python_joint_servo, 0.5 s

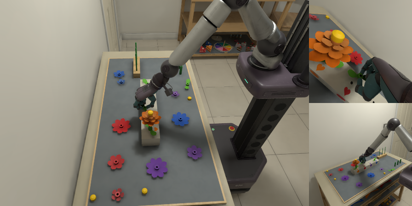R joints -15 50 -3 94 59 0 -54, 635 137 82, 0 0 -100, 99 16 0, 4, tips 18 33 106, 18 60 108, 6 44 67, -10 41 60, -22 40 54. Torso joints 728. Base. Camera 646 812 819, -6 -69 -72, -100 6 2
arm.servo_j([-0.255, 0.864, -0.053, 1.636, 1.024, -0.002, -0.946])
arm.gripper.move(0.004)
arm.move_thumb(0.018, 0.033, 0.106)
arm.move_index(0.018, 0.060, 0.108)
arm.move_middle(0.006, 0.044, 0.067)
arm.move_ring(-0.010, 0.041, 0.060)
arm.move_little(-0.022, 0.040, 0.054)
torso.move(0.728)
base.move(0.000, 0.000, 0.000)

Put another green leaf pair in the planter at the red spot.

arm.servo_j([-0.083, 0.887, 0.194, 1.698, 0.985, -0.186, -0.977])
arm.gripper.move(0.001)
arm.move_thumb(0.018, 0.035, 0.105)
arm.move_index(0.019, 0.058, 0.107)
arm.move_ring(-0.010, 0.042, 0.060)
arm.move_little(-0.021, 0.040, 0.054)
